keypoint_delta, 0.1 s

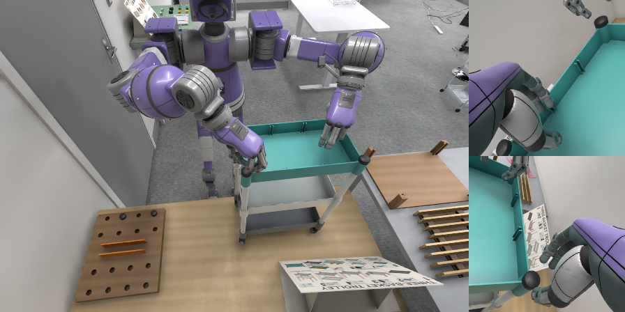R 26 456 351, 0 100 0, 91 0 -42, 36, tips 15 21 124, 24 73 125, 6 72 125, -10 40 64. L 254 464 447, 0 100 0, 32 0 95, 36, tips 15 -21 124, 24 -72 126, 7 -72 125, -10 -40 64. Base. Camera 989, 0 77 63, 100 0 0

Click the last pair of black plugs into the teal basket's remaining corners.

R494485500505501500496501502t500500500i500500500m500500500r500500501 L455500522500500498500501507t500501500i500500500m500500500r500500501 B500500500
